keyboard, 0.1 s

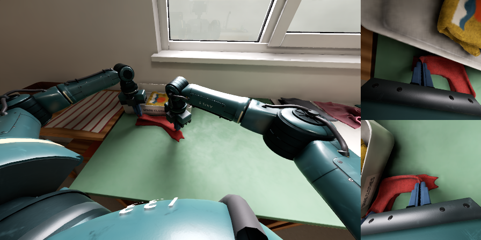R -14 386 383, -2 99 17, 65 14 -74, 3. L -210 386 478, 6 100 0, 100 -6 3, 3. Base. Head 22 42. Camera 435, 0 67 74, 100 0 0

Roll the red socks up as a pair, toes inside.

R> f4 s3 z3 L> f4 s3
